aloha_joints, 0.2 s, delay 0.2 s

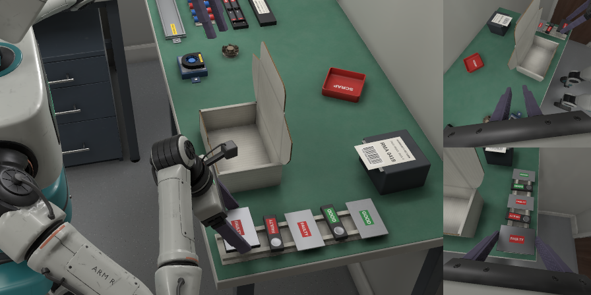R joints 53 45 -62 131 -137 101 77, 444 -184 70, 45 -5 -89, -12 -99 0, 99. L joints 65 47 -33 85 -97 103 -31, 552 282 216, 22 -39 -89, -87 -50 0, 30. Torso joints 385. Base. Camera 179 -897 1061, 22 67 -71, 95 -31 0
[1.143, 0.822, -0.575, 1.491, -1.695, 1.794, -0.540, 0.24, 0.927, 0.789, -1.087, 2.279, -2.392, 1.761, 1.340, 0.77, 0.385, 0.000, 0.000, 0.000]

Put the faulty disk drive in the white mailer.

[1.144, 0.822, -0.575, 1.491, -1.694, 1.795, -0.540, 0.24, 1.216, 0.611, -1.232, 2.132, -2.237, 1.794, 1.441, 0.63, 0.384, 0.000, 0.000, 0.000]
